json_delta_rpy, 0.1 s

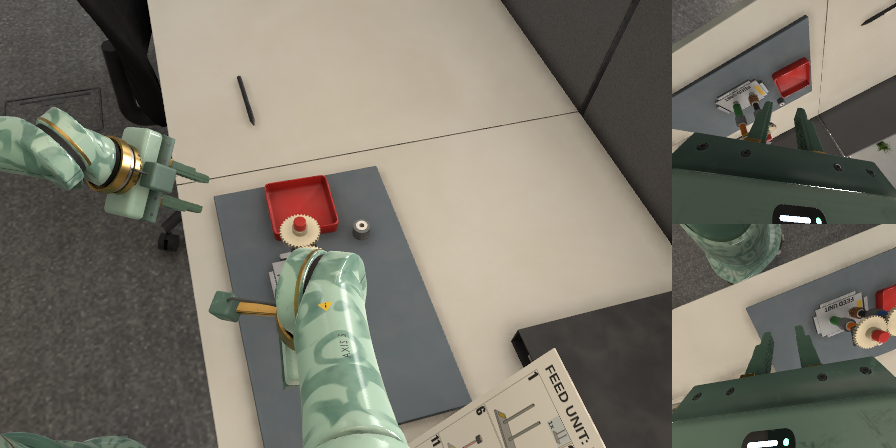R 409 -106 176, -7 21 -98, 46 88 16, 31. L 428 170 186, 65 -6 -76, 64 57 51, 32. Camera 264 -371 866, 35 46 -81, 82 -57 3

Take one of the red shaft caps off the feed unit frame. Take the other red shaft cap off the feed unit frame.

{"right": {"position": {"x": 3.1, "y": 3.1, "z": 2.0}, "rotation": {"roll": 2.0, "pitch": 0.8, "yaw": -4.6}}, "left": {"position": {"x": 6.0, "y": -3.3, "z": 1.8}, "rotation": {"roll": 3.7, "pitch": -5.1, "yaw": -6.4}}}
